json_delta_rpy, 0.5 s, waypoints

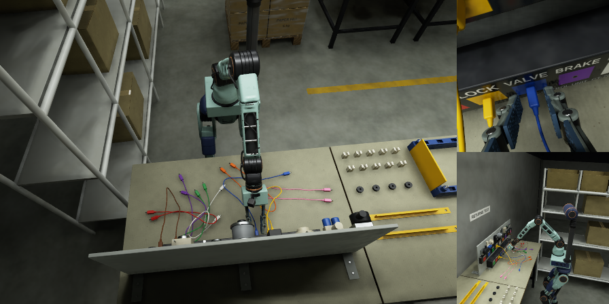R 690 65 72, 63 1 -78, 1 -100 0, 34. Base. Camera 993 -42 1164, -53 2 -85, 9 100 -3

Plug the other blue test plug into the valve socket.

{"arm": {"position": {"x": -117.6, "y": 16.7, "z": 111.0}, "rotation": {"roll": -0.1, "pitch": 8.4, "yaw": 8.4}}}
